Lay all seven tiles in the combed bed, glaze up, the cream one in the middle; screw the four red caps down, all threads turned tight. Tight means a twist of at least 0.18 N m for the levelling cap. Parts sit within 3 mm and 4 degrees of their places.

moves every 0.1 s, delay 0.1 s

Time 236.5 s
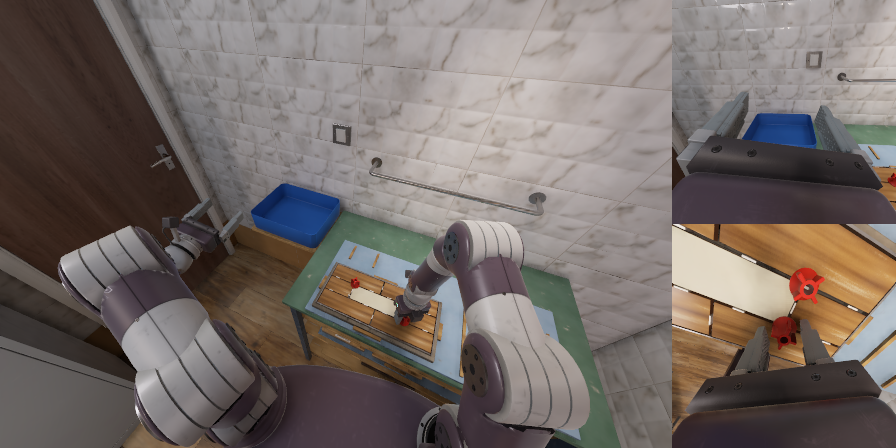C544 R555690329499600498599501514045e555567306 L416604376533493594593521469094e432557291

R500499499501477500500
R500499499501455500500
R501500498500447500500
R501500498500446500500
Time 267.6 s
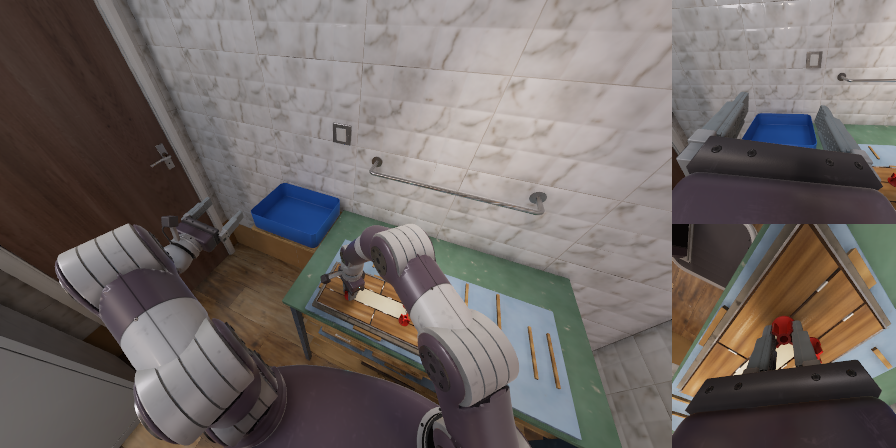C544 R510687350500600498462501593026e527575311 L416603376533493594593521469094e432556291

R501500499500552500500
R500500499500552499500
R500500499500552500500
R500500499500552500500
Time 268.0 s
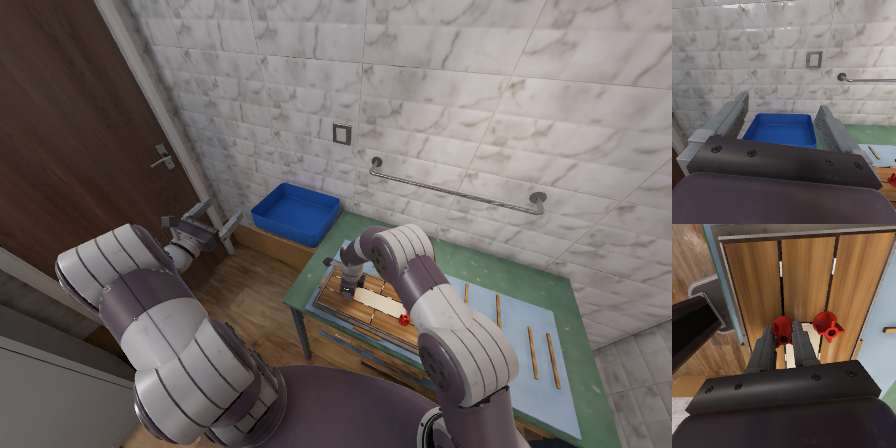C544 R510687350500600499539501592026e526575311 L416603376533493594593521469094e432556291

R501500499500549500519
R501500499500531500500
hold
hold
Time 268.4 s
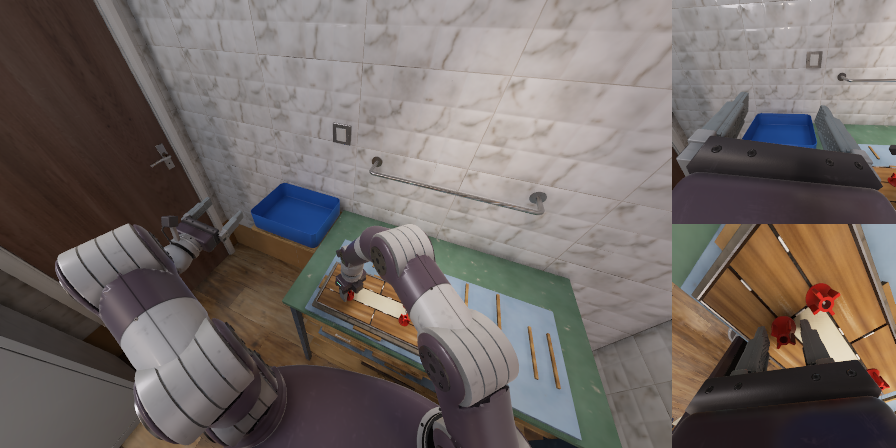C544 R510687350500600499582501557045e526575311 L416603376533493594593521469094e432556290

R500499499500500500500
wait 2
R501499499
hold
R501499499500496500500
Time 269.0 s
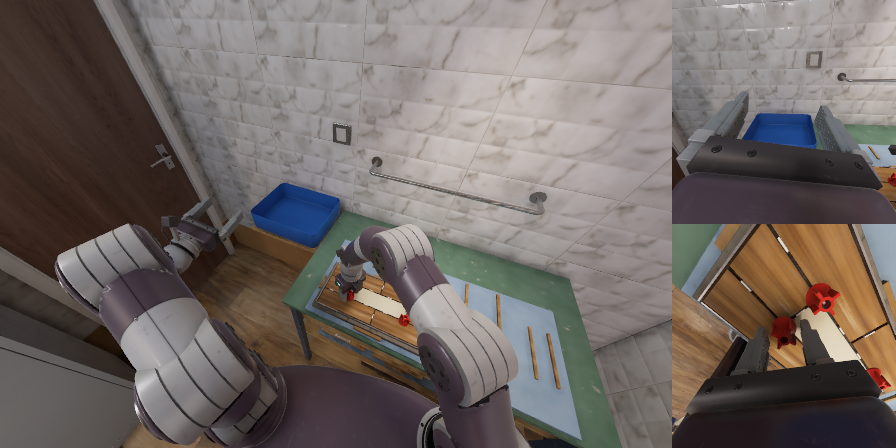C544 R510687350500600498582501557045e526575311 L416603376533493594593521469094e432556290

R501499499500477500500
R501499499500458500500
R501499499500449500500
R500499499500447500500
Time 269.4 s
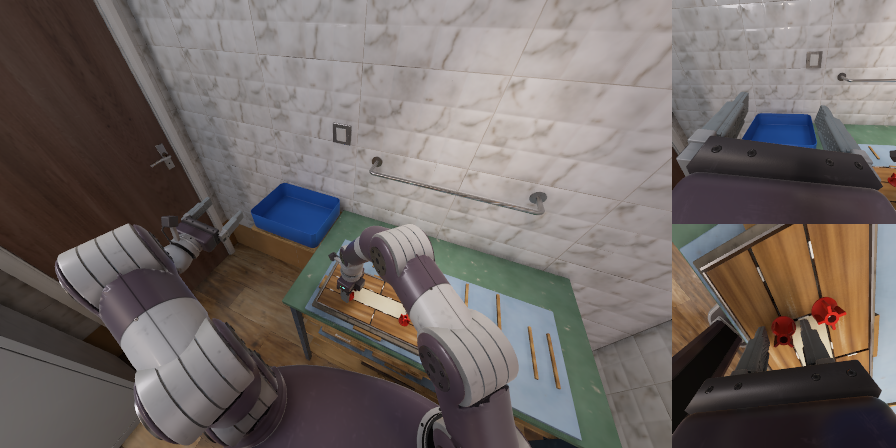C544 R510687350500600498543501590045e526575311 L416603376533493594593521469094e432556290

R500499499500446500500
R501499499500446501500
R501499498500447501500
R501499498500447500500
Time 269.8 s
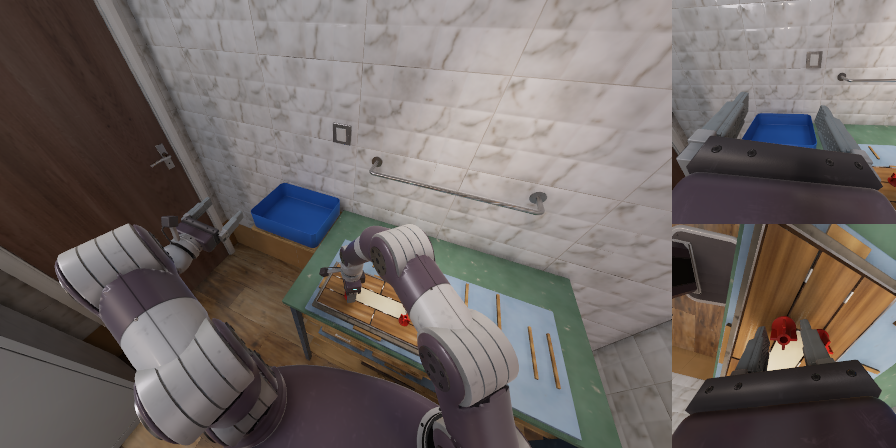C544 R510687350500600499473501596045e526575311 L416603376533493594593521469094e432556290

R501499499500447500500
R500499499500447500500
R500500499500446500500
R501500499500446500500
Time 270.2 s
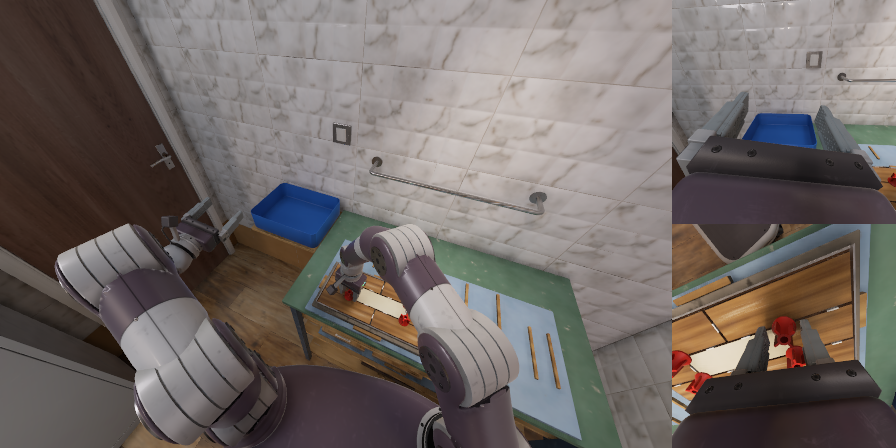C544 R509687350500600499412501547045e526575311 L416603376533493594593521469094e432556290

R501499499500447500500
R501499499500447500500
R501499499500447500500
R501499499500447500500
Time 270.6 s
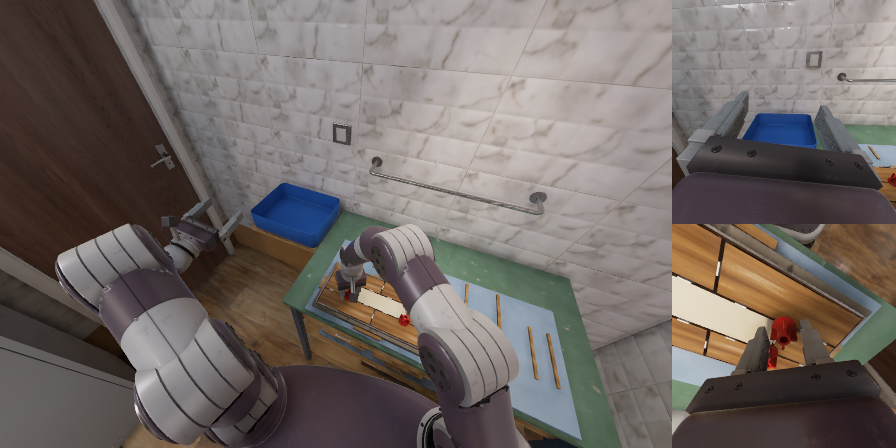C544 R510687350500600498408499460045e526575311 L416603376533493594593521469094e432556290

R501499499500446500500
R500499499500446500500
R500499499500447500500
R501499499500447500500
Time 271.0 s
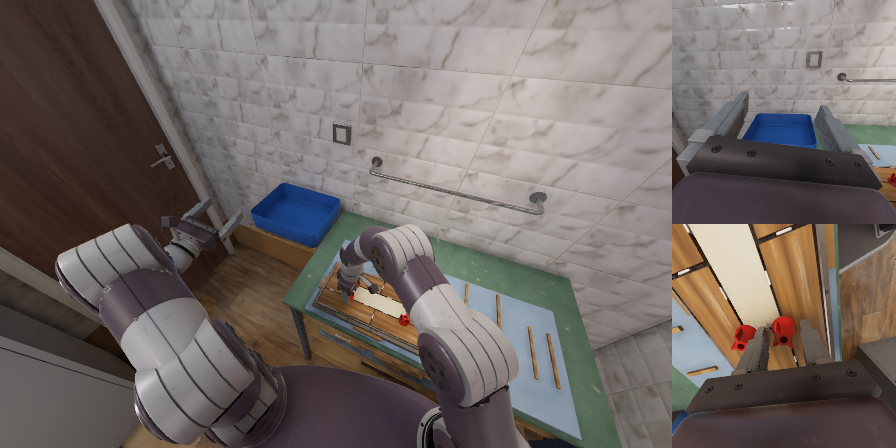C544 R509687350500600498457498410045e526576311 L416603376533493594593521469094e432556290

R501499499500446500500
R501499499500447500500
R501499499500447501500
R501500499500450501500
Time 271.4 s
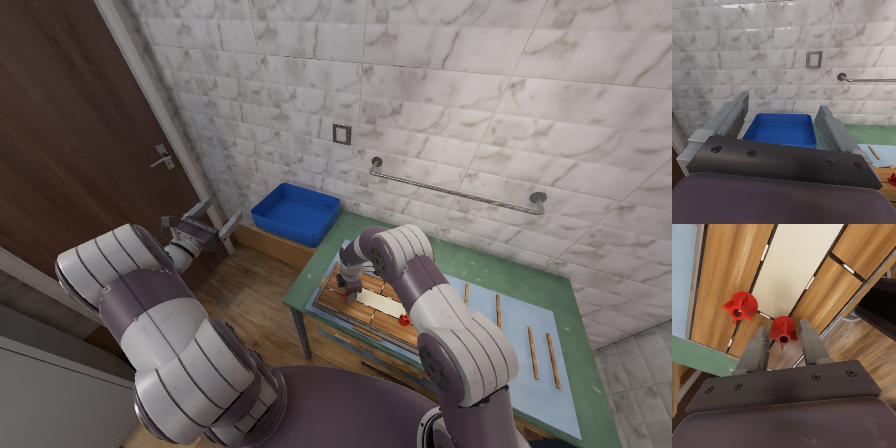C544 R510687350500600498535498406045e526576311 L416603376533493594593521469094e432556290

R501500499501469500500
R500499499501489500500
hold
R501499499500501500460
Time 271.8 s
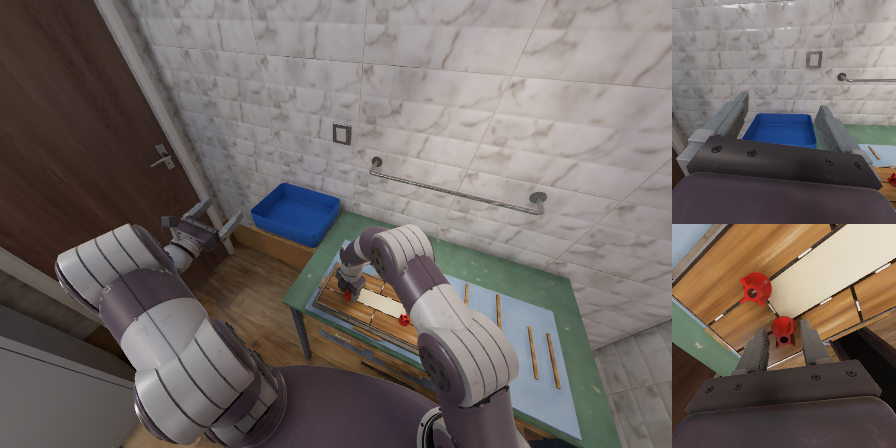C544 R509687350500600498568499427045e526576311 L416603376533493594593521469094e432556290

R501499499500501500460
R501499499500500500460
R501499499500500500490
R501499499500500500490
R501499499500500500490
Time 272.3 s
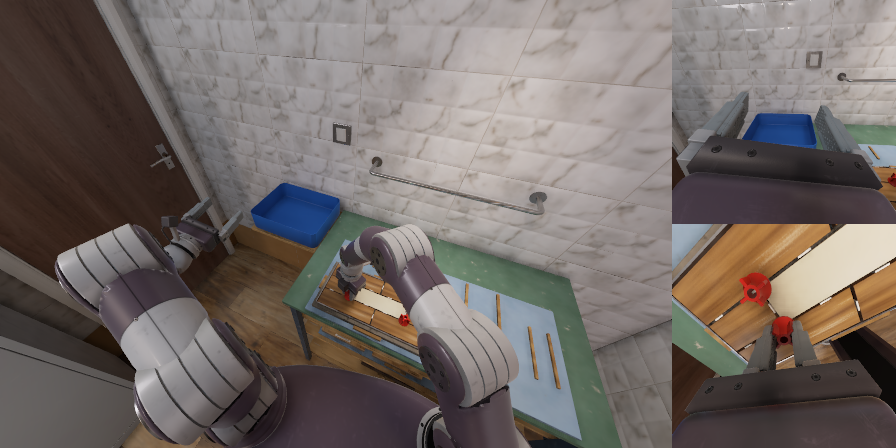C544 R510687350500600498567499426026e526576311 L416603376533493594593521469094e432556290

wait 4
R501499499500522500500
R501499499500545500500
R501499499500553500500
R501499499500554500500
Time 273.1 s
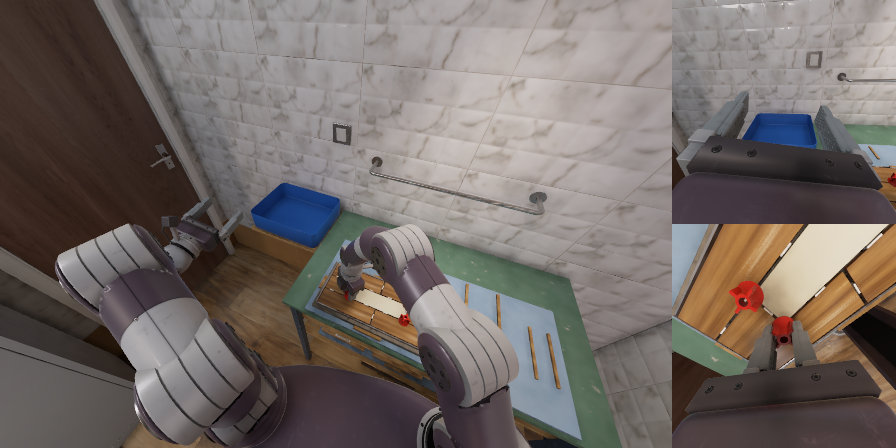C544 R510687350500600498540498408026e526576311 L416603376533493594593521469094e432556290

R501499499500554500500
R501499499500553500500
R501499499500553500500
R501499499500553500500
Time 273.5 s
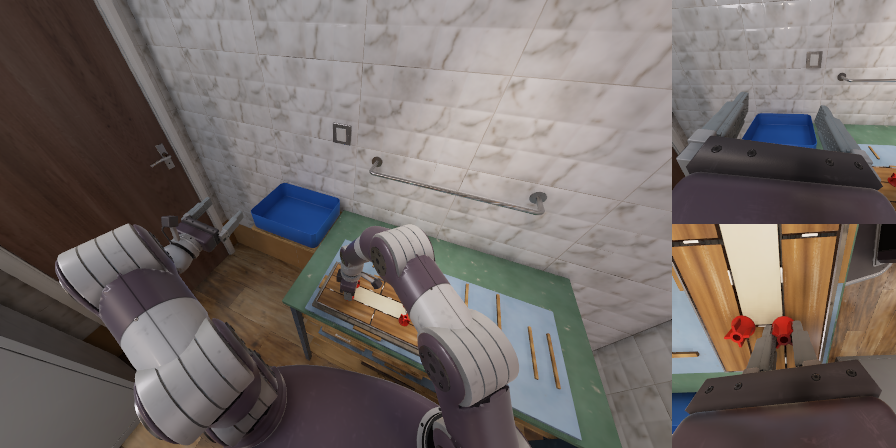C544 R510688350500600498461498408026e526576311 L416603376533493594593521469094e432556290

R501499499500554500500
R501499499500554500500
R501499499500553500500
R501499499500553500500
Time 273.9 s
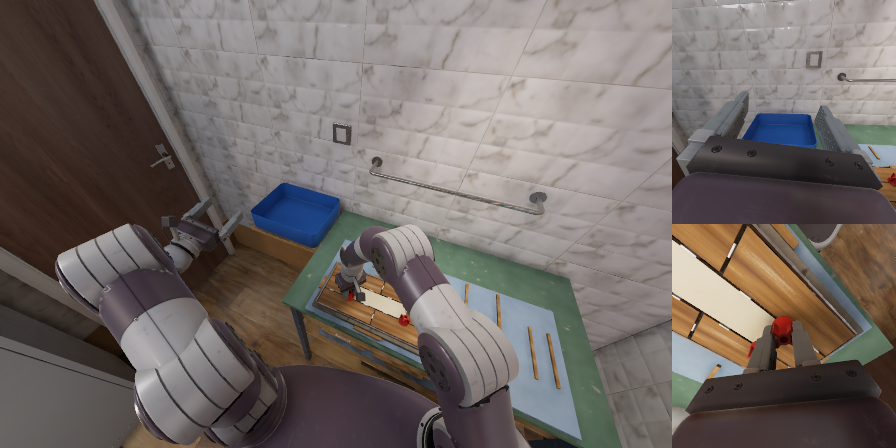C544 R510688350500600498406499465026e527576311 L416603376533493594593521469094e432556290

R501499499500554500500
R501499499500554500500
R501499499500553500500
R501499499500554500500
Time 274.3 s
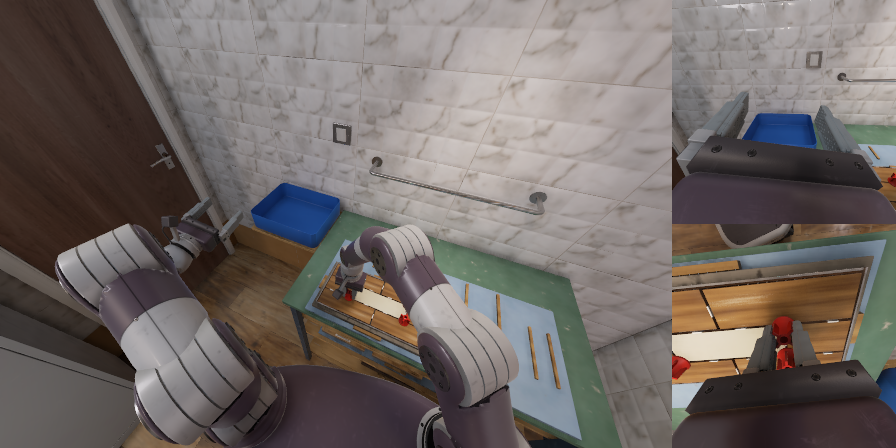C544 R510688350500600498410501543026e526576311 L416603376533493594593521469094e432556290

R501499499500554500500
R501499499500554500500
R501499499500553500500
R501499499500553500500
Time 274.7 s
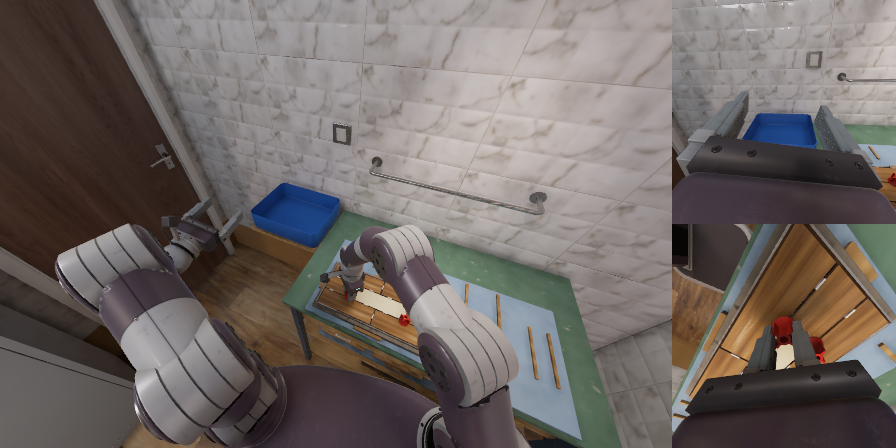C544 R510688350500600498479501598026e526576311 L416603376533493594593521469094e432556290

R501499499500554500500
R501499499500553500500
R501499499500553500500
R501499499500550500519
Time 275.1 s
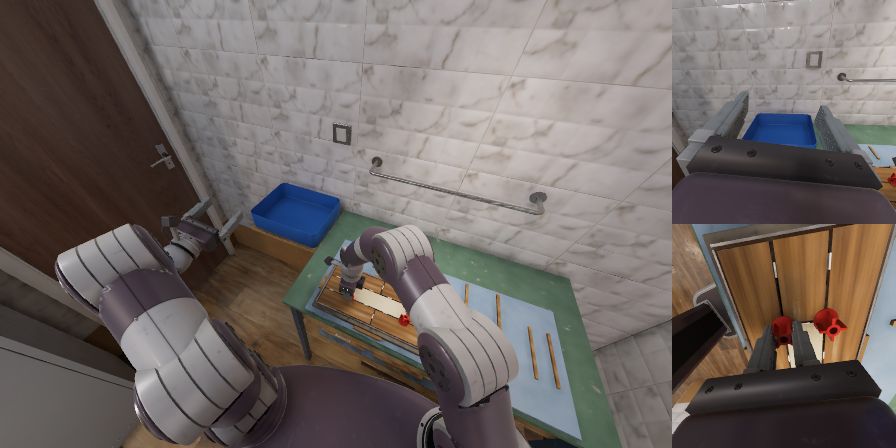C544 R510688350500600498556501583026e526576311 L416603376533493594593521469094e432556290

R501499499500531500500
R501499498500511500500
hold
R500500499
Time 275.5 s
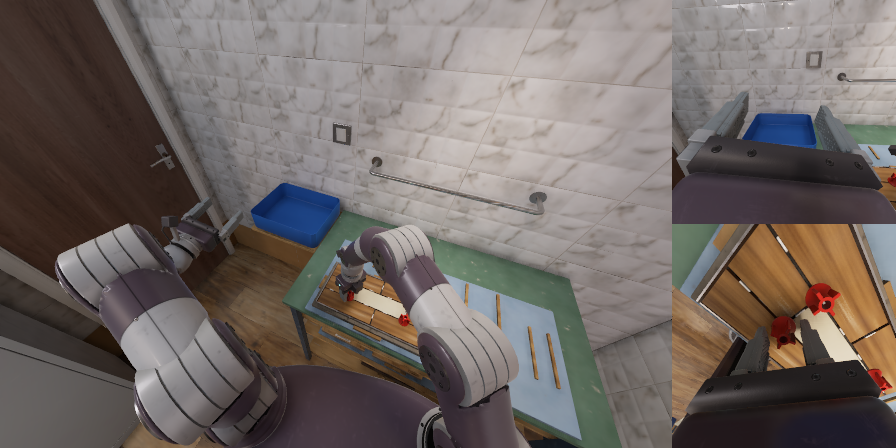C544 R510688350500600498583501556045e526576311 L416603376533493594593521469094e432556290

hold
R500499499500500500500
hold
hold
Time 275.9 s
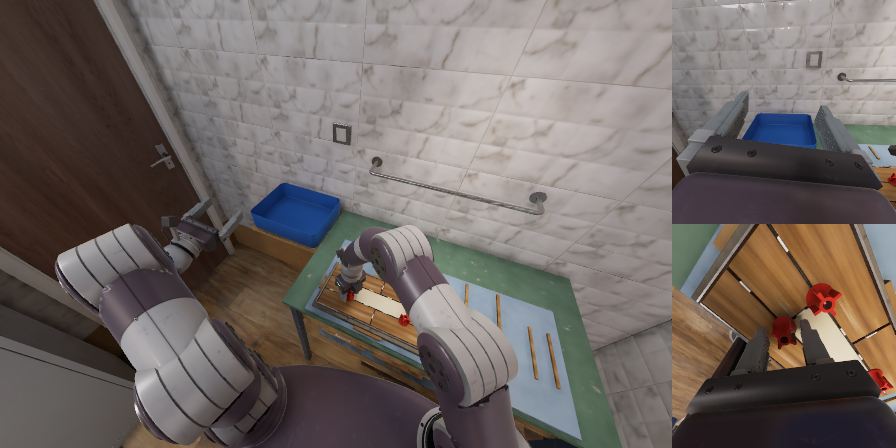C544 R509688350500600498583501556045e526576311 L416603376533493594593521469094e432556290

R501499499500477500500
R501499499500455500500
R501499499500447500500
R501499499500446500500
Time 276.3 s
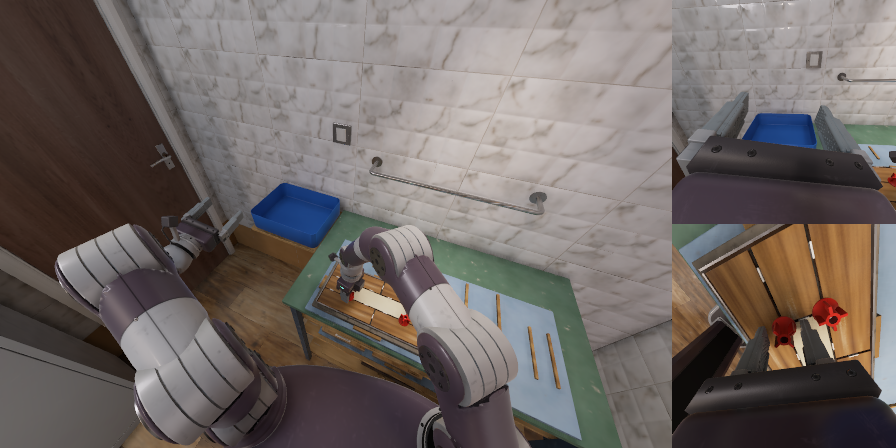C544 R509688350500600498552501586045e526576311 L416603376533493594593521469094e432556290

R501499499500446500500
R501499499500447500500
R501500498500446500500
R501500498500446501500
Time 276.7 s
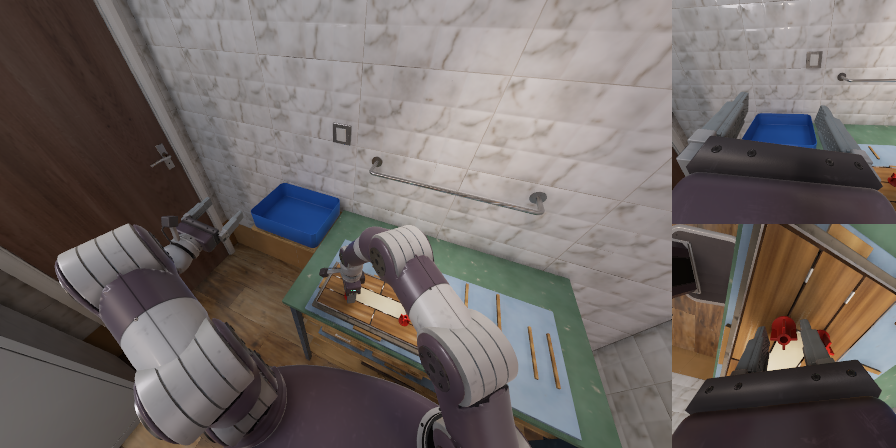C544 R510688350500600499473501596045e526576311 L416603376533493594593521469094e432556290

R501499499500446501500
R500499500500447500500
R500499499500446500500
R501499499500446500500
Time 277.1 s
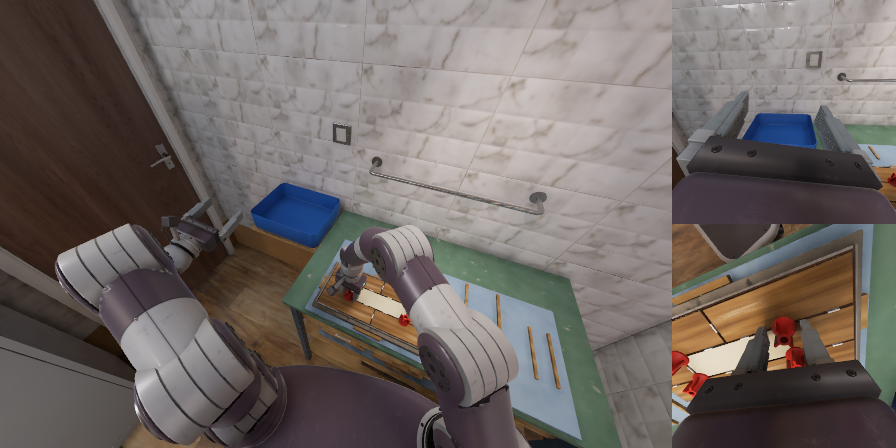C544 R509688350500600499412501547045e526576311 L416603376533493594593521469094e432556290

R501499499500446500500
R501499499500446500500
R501499499500447500500
R501499499500447500500
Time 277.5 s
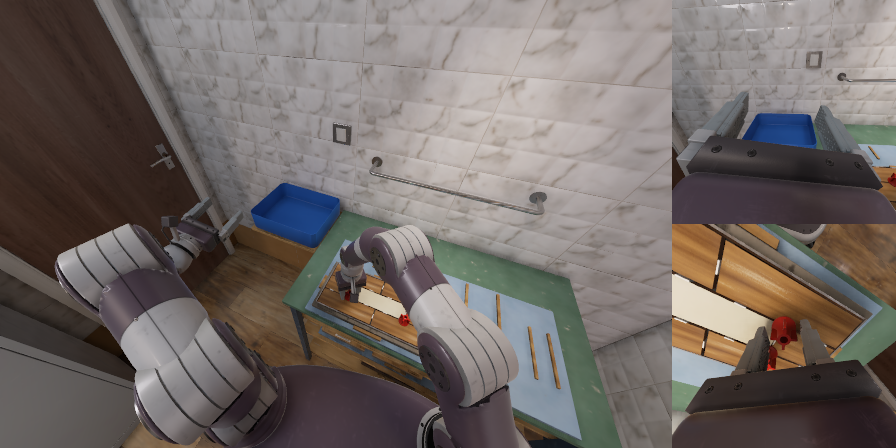C544 R510688350500600498405499468045e526576311 L416603376533493594593521469094e432556290

R500499499500446500500
R500499499500446500500
R501499499500446500500
R501499499500447500500
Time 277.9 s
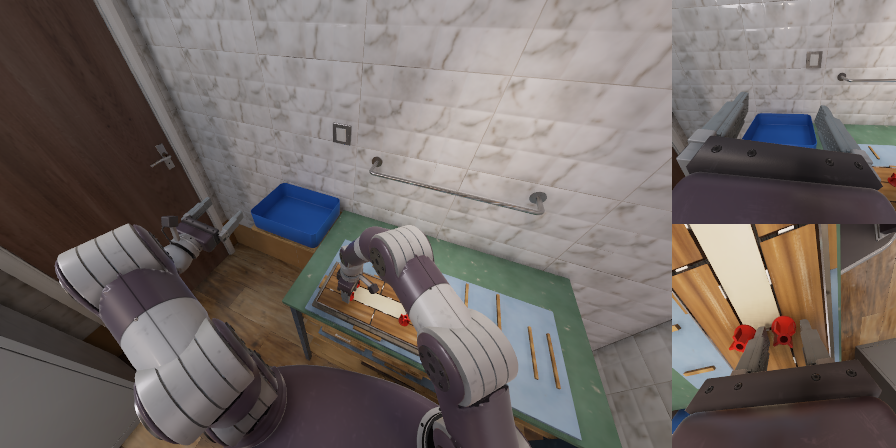C544 R509688350500600498459498409045e526576311 L416603376533493594593521469094e432556290

R501499498500447500500
R501500498500446500500
R501500499500446500500
R500499499500450501500
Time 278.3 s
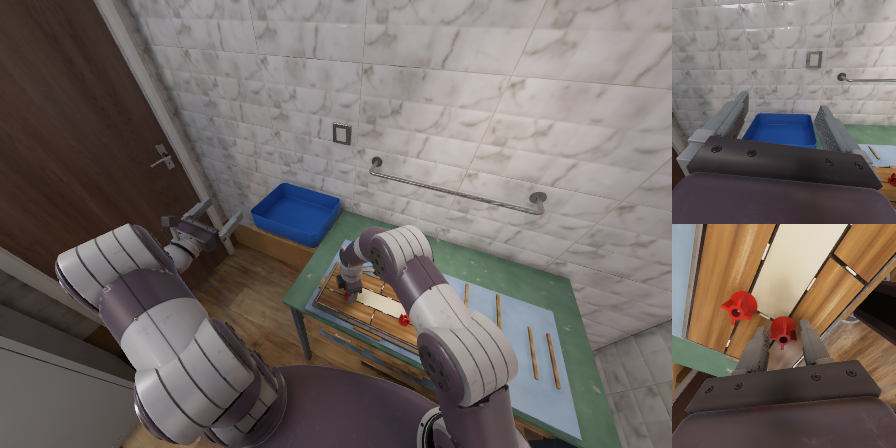C544 R510688350500600498538498407045e526576311 L416603376533493594593521469094e432556290

R500499499501469501500
R501499499501489500500
hold
R501499499500500500460
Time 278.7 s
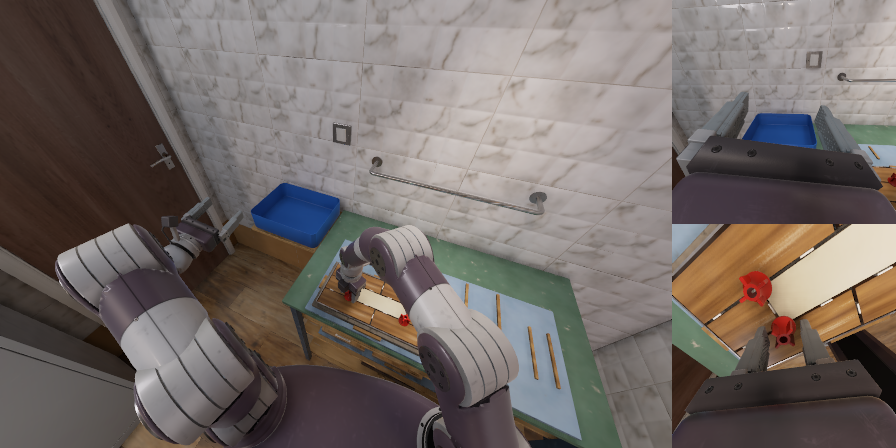C544 R510688350500600498570499428045e526576311 L416603376533493594593521469094e432556290

R501499499500501500460
R501499499500501500466
R501499499
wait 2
R501499499500522500500
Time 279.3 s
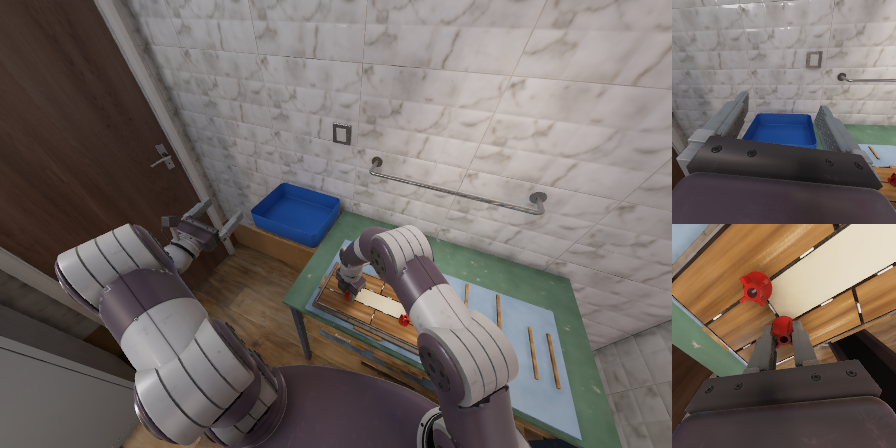C544 R510688350500600498569499428026e526576311 L416603376533493594593521469094e432556290

R501499499500545500500
R501499499500553500500
R501499499500553500500
R501499499500554500500
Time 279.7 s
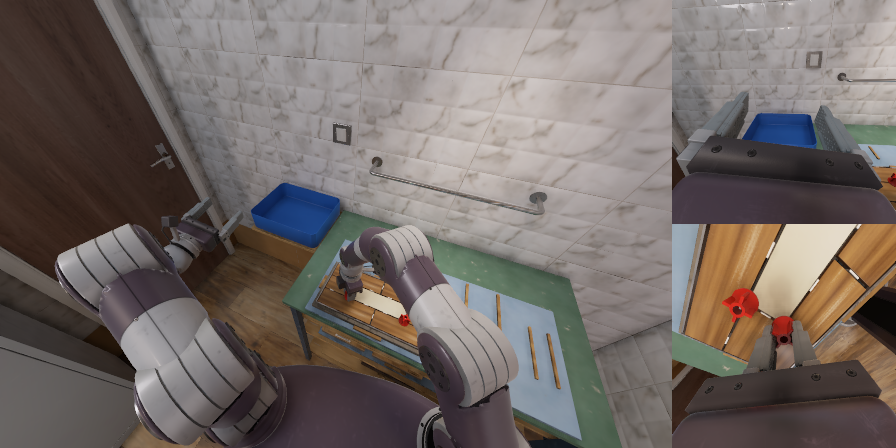C544 R510688350500600498513498401026e526576311 L416603376533493594593521469094e432556290

R501499499500554500500
R501499499500554500500
R501499498500554500500
R501499498500554500500
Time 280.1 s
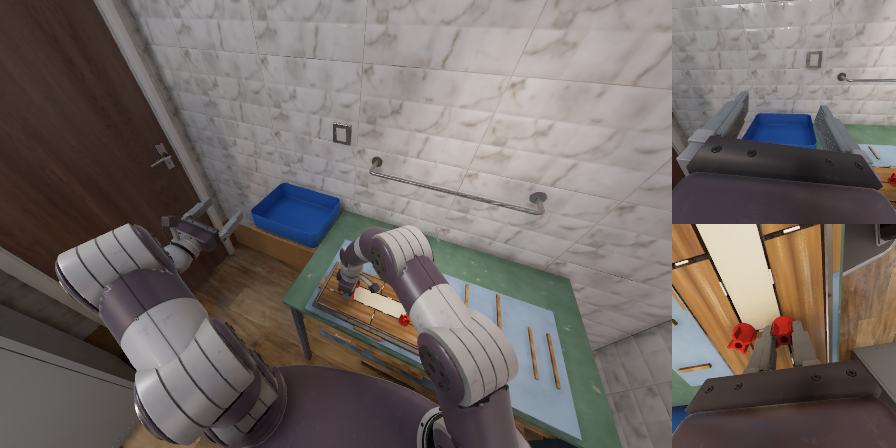C544 R510688350500600498437499422026e526576311 L416603376533493594593521469094e432556290

R501499498500554500500
R501499498500554500500
R501499498500553500500
R501499498500554500500
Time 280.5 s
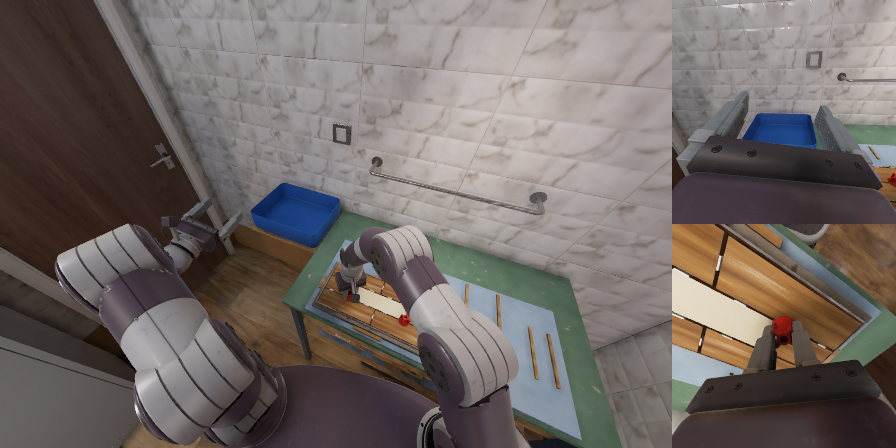C544 R510689350500600498402499482026e526576311 L416603376533494594593521469094e432556290

R501499498500554500500
R501499498500554500500e499499503
R500499498500554500500 Le499500500
R500499498500553500500
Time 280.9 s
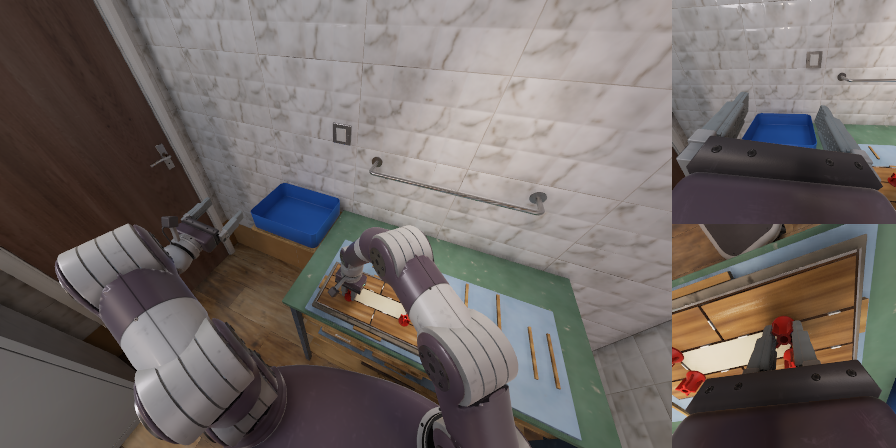C544 R510689350500600499420501560026e526577311 L416604376533493594593521469094e432557290

R500499498500553500500
R500499498500554500500
R500499498500554500500
R500499499500554500500
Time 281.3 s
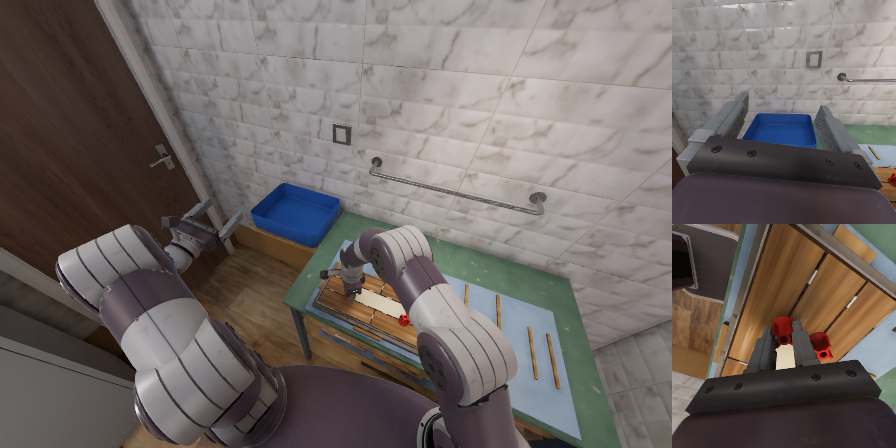C544 R510689350500600499488501599026e526577311 L416603376533493594593521469094e432557290

R500499499500554500500
R500499499500554500500
R500499499500550500519
R500499499500531500500
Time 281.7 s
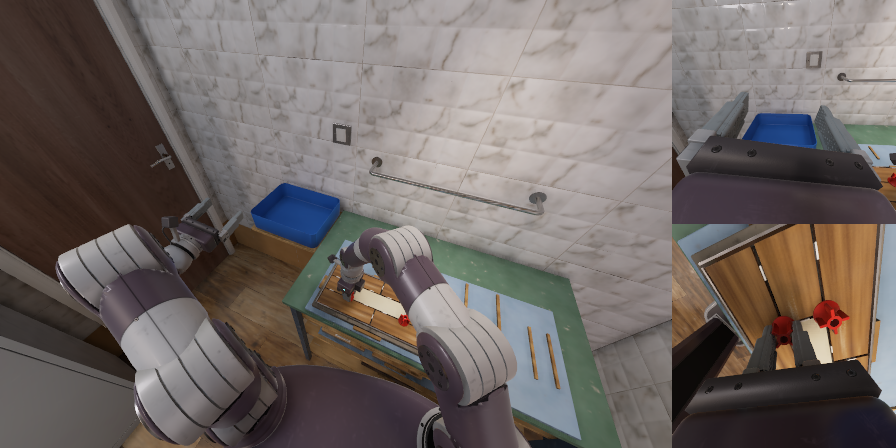C544 R510689350500600499564501577026e526577311 L416603376533493594593521469094e432557290

R500499499500511500500
hold
hold
hold
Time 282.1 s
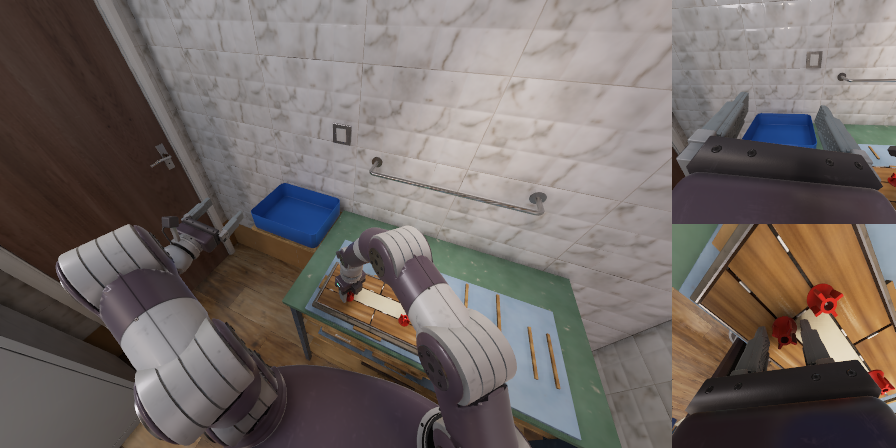C544 R509689350500600499583501556045e526577311 L416603376533493594593521469094e432557290

R501499499500477500500
R501499499500455500500
R501499499500447500500
R501499499500447500500
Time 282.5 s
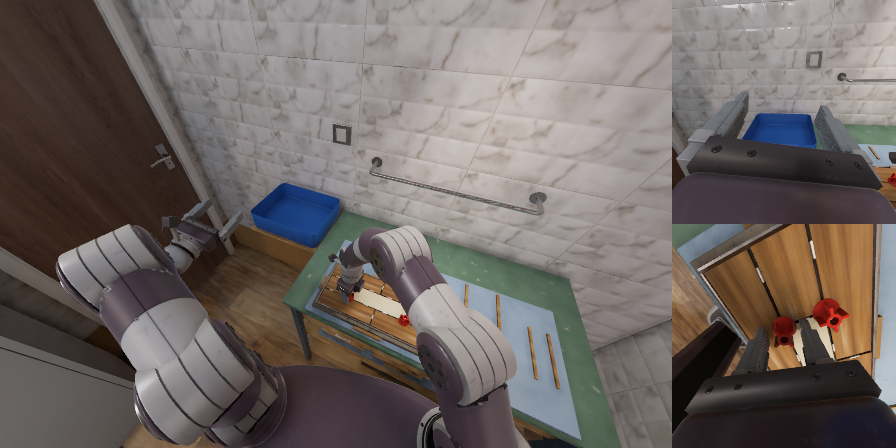C544 R509689350500600498551501586045e526577311 L416603376533493594593521469094e432557290

R501499499500447500500
R501499499500447500500
R501499498500447500500
R501500499499447500500
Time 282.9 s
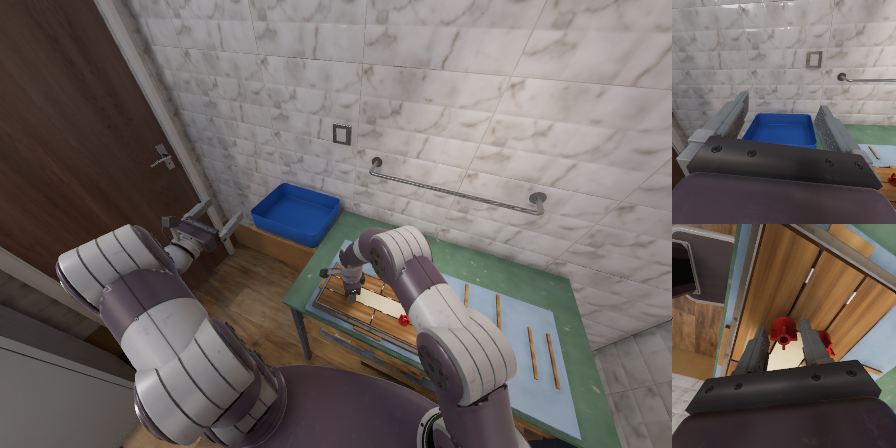C544 R510689350500600499474501596045e526577311 L416603376533493594593521469094e432557290

R500500499499447500500
R500499499500446501500
R501499499500447501500
R501499499500447500500
